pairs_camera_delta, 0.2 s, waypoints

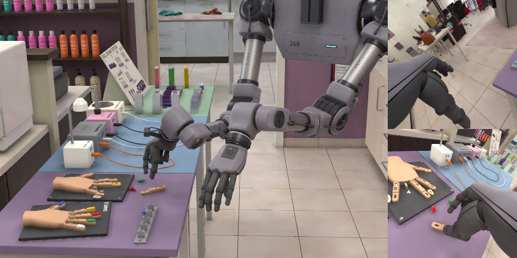R -135 134 1818, -20 96 19, -34 -25 91, 15, tips 15 25 125, 22 68 125, 5 44 74, -11 40 66, -27 38 60. L 56 172 1449, -9 97 21, 48 -14 86, 96, tips 15 12 123, 26 -105 124, 5 -106 125, -16 -106 122, -40 -102 103. Base. Camera 739, -2 -95 -30

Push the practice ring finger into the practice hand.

R: position x=+13 y=+17 z=+3 rotation rx=-0.2 ry=+8.6 rz=+3.6 grip=-1 thumb thumb_x=+0 thumb_y=+0 thumb_z=+0 index index_x=+0 index_y=+0 index_z=+0 middle middle_x=+0 middle_y=+0 middle_z=+0 ring ring_x=+0 ring_y=+0 ring_z=+0 little little_x=+0 little_y=+0 little_z=+0 | L: position x=+0 y=+0 z=+0 rotation rx=+0.1 ry=+0.0 rz=+0.0 index index_x=+0 index_y=+0 index_z=+0 middle middle_x=+0 middle_y=+0 middle_z=+0 | base forward=+0 left=+0 turn_left=+0.0
